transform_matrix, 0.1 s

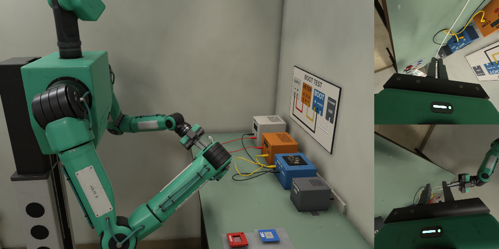R 499 -63 958, -5 78 -63, -71 41 57, 30. L 535 162 930, 68 -56 -48, 71 35 61, 6. Base. Camera 363 -1129 1530, 6 94 -34, 100 -7 -2
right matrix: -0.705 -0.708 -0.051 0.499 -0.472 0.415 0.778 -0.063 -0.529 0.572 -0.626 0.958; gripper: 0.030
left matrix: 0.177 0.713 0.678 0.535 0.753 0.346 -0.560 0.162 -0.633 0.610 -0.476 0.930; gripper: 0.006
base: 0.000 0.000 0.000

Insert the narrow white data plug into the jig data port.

right matrix: -0.705 -0.708 -0.051 0.499 -0.472 0.415 0.778 -0.063 -0.530 0.572 -0.626 0.958
left matrix: 0.332 0.708 0.623 0.528 0.747 0.207 -0.632 0.125 -0.577 0.675 -0.460 0.934; gripper: 0.000
